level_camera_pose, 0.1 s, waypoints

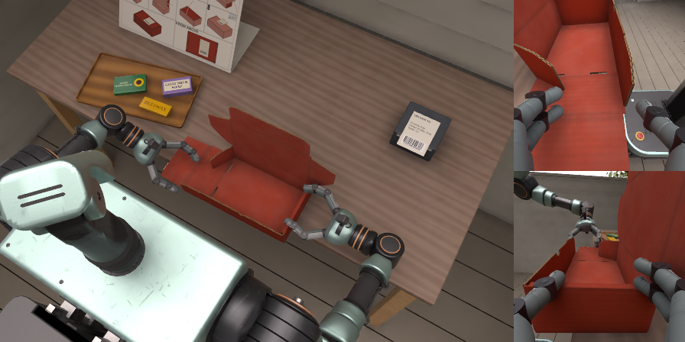R 44 1160 423, -85 5 53, 52 -10 85, 78, tips 0 -48 146, 12 47 146, -12 48 146. L -266 1210 545, 74 53 -40, -53 10 -84, 83, tips 0 51 145, 12 -49 146, -12 -50 147. Base. Camera 2030, -5 91 41, 100 6 0
R511790356415505553552490585078t500500500i500500500m500500500 L433802386574553460447510416083t500500500i500500500m500500500 B500500500

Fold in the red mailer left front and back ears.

R511794355415507553552492585077m500495500 L443802386574553459447510416084
